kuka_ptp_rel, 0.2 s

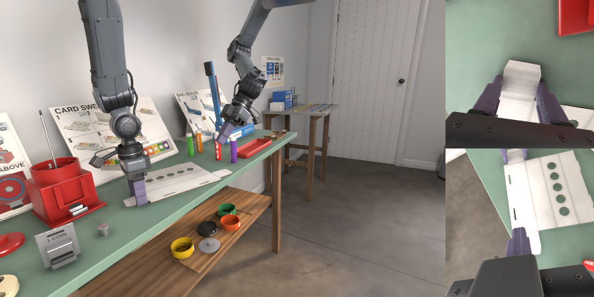R joints 39 20 -126 105 31 -53 50, 209 74 978, 40 50 -77, 78 -63 0, 0. L joints 60 34 -122 71 -36 -10 1, 399 290 864, 0 0 -100, 78 -63 0, 54. Torso joints 702. Base. Camera -29 788 1176, 30 -91 -29, -95 -29 -6

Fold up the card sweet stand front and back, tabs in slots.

R: GRIP(0.3)
L: PTP_REL {A1 0.00, A2 -0.06, A3 0.01, A4 -0.04, A5 -0.02, A6 0.01, A7 -0.01}
L: GRIP(68.7)
